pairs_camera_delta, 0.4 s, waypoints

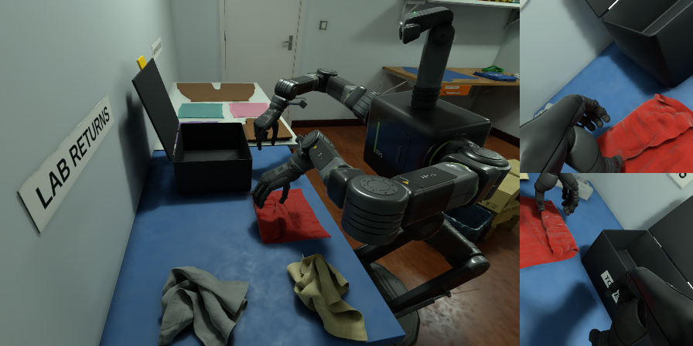R 26 -112 1050, -5 84 53, -73 34 -59, 36, tips 15 11 124, 15 82 126, 7 43 74, -10 40 66, -22 39 59. L 34 84 828, -10 85 52, 99 1 17, 54, tips 15 -13 124, 21 -81 125, 4 -81 125, -13 -82 122, -28 -84 109. Base. Camera 577, 5 -84 -53

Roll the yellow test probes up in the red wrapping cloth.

R: position x=+0 y=+0 z=+0 grip=+1 thumb thumb_x=+0 thumb_y=+1 thumb_z=+0 index index_x=+0 index_y=-1 index_z=+0 middle middle_x=+0 middle_y=+0 middle_z=+0 ring ring_x=+0 ring_y=+0 ring_z=+0 little little_x=+1 little_y=+0 little_z=+0 | L: position x=-7 y=+1 z=+18 rotation rx=+0.6 ry=+0.1 rz=-1.2 grip=+15 thumb thumb_x=+0 thumb_y=+10 thumb_z=+0 index index_x=+0 index_y=-9 index_z=+0 middle middle_x=+0 middle_y=-8 middle_z=+0 ring ring_x=+0 ring_y=-8 ring_z=+0 little little_x=+1 little_y=-7 little_z=-1 | base forward=+0 left=+0 turn_left=+0.0
